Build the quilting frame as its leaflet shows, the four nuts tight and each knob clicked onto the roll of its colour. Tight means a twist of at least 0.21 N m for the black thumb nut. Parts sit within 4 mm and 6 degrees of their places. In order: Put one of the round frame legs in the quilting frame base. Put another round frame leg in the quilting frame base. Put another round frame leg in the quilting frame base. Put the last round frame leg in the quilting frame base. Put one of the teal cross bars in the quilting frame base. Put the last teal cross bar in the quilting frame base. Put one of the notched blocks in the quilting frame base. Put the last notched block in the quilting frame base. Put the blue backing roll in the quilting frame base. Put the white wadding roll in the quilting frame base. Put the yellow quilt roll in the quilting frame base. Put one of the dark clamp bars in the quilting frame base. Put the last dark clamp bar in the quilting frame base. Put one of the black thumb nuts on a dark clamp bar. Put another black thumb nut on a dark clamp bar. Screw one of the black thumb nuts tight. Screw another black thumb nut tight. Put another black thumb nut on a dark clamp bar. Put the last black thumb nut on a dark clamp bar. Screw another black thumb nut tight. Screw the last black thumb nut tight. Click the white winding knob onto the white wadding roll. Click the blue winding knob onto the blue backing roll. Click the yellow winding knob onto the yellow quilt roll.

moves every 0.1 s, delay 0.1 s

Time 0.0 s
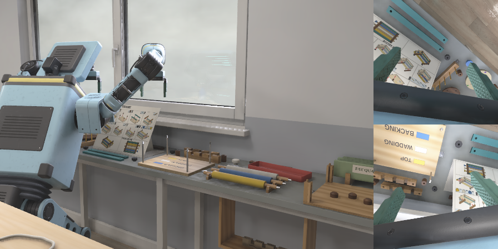C509 R458543732500600501401500517110e460504656 L366544762500600500401500516110e293513755

hold
L502504503500500499500
L506509508500500498500
L512517516500501496500
L519526523499501493500
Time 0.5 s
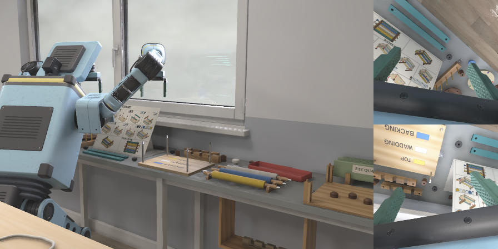C509 R458543731500600501401500517110e460504656 L369548766504600500401504516110e294515757

L518532531499501491500
L512534540499502489500
L495527544499502487500
L474515543500502487500e457520516
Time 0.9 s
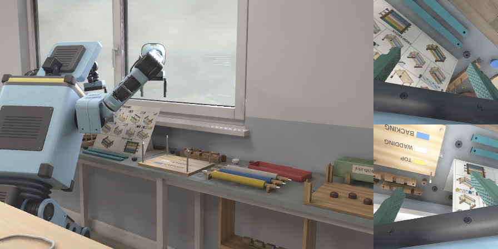C509 R458543732500600501401500517110e460504656 L373562782519598498404519519110e290528764

L460505539500501488500
L455501536499501489500
L454499536499502489500
L454499536499502489500
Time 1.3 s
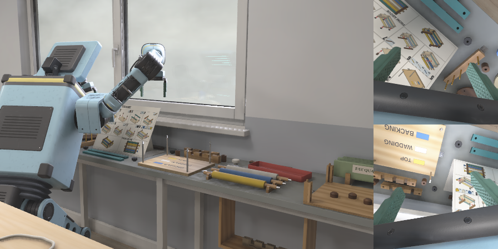C509 R458543732500600501401500517110e461504655 L354563799536593497409536521110e268535768

L454499535499501489500
L454499535499501490500e466514496
L454499535500502490500
L454498535500502490500
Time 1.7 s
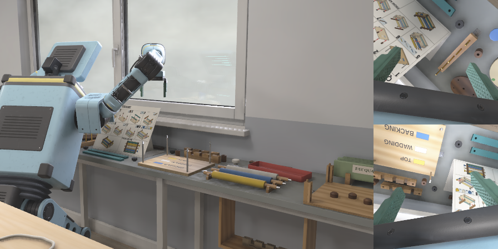C509 R458543732500600501401500517110e461504656 L333563814551586495417551523110e253542767

L454499535499501489500
L454500535499501489500
L460506530499501490500
L468513524499501492500
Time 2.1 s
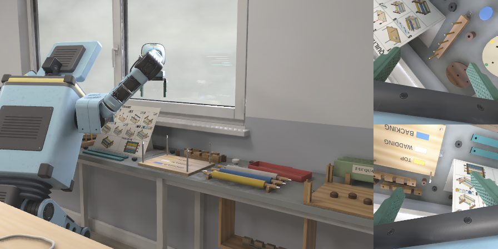C509 R458543732500600501401500517110e460504656 L313563829565576493427564524110e249548767

L480517515500501496500
L493517506500500498500
L500512501
L501505500500500500500
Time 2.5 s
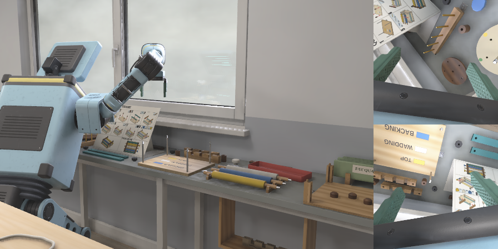C509 R458543732500600501401500517110e460504656 L308570833568573492430568524110e248552767

hold
hold
L501500499501495504500
L501499498501489509500
Re500500500 L500498496501482514500e484485492
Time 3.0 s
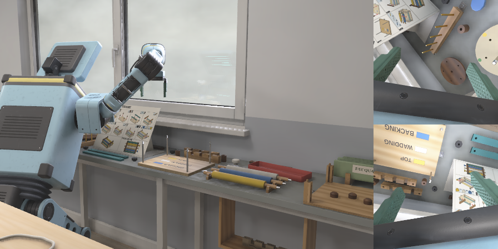C509 R458543732500600501401500517110e460504656 L308570832565576496426564521110e246551766

L500497495502476519500
L500497494502471522500
L500496493502469523500
L499496493502471522500
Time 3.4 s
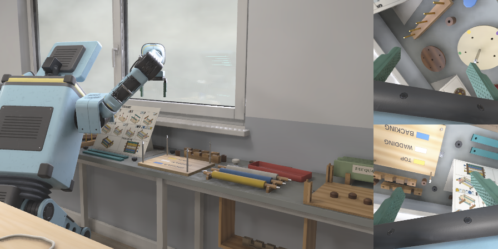C509 R458543732500600501401500517110e460504656 L308569830537591517409540489110e243541763

L499496493502474520500
L499496494501481515500
L499497496500488509500
L499499498500494504500
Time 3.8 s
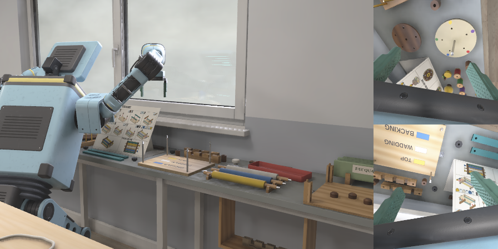C509 R458543732500600501401500517110e460504656 L308567827505596527410516459110e250533764

hold
hold
L501500500500500500500
hold
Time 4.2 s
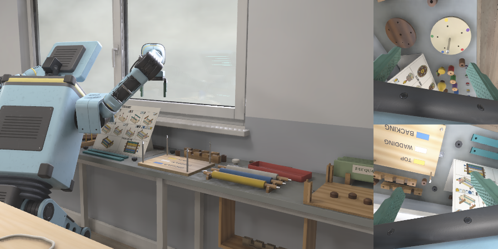C509 R458543732500600501401500517110e460504656 L308567827502596527412514455110e251533764

L499501501500500500460
L493507504500502501460
L486514507500503501460
L477523513499505502460
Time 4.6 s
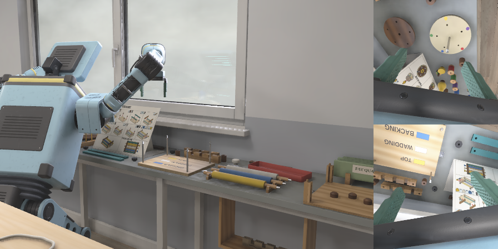C509 R458543732500600501401500517110e460504656 L305570828501596527410513458077e249535764

L468531518499507503467
L461537522500509503500e482518498
L457540523500510503500e482518497
L456541523500510504500
